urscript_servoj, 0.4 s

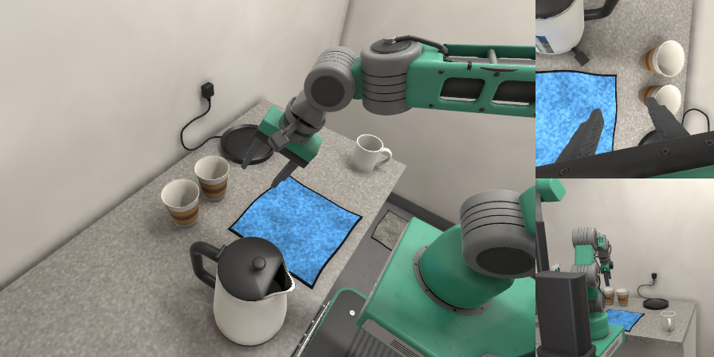R joints -16 -28 34 102 1 49 -90, 488 120 227, 38 10 -92, 89 25 39, 63. Torso joints 538. Camera 233 492 702, 36 -57 -74, -81 -59 5
servoj([-0.2808, -0.4860, 0.5854, 1.7859, 0.0134, 0.8556, -1.5754])
rq_move(109)
set_torso([0.538])

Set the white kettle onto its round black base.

servoj([-0.1573, -0.2378, 0.5599, 1.6128, -0.4839, 0.8920, -1.1851])
rq_move(128)
